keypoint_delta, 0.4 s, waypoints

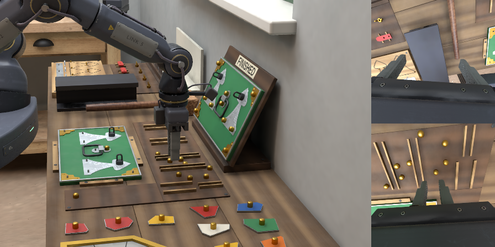R -24 532 1337, 0 100 0, 20 0 -98, 23. L -208 362 1902, 0 100 0, -13 0 -99, 110. Base. Camera 590, 0 32 95, 100 -1 0

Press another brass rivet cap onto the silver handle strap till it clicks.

R508510494500500500500500500 L500500500499500501499500501 B501500500
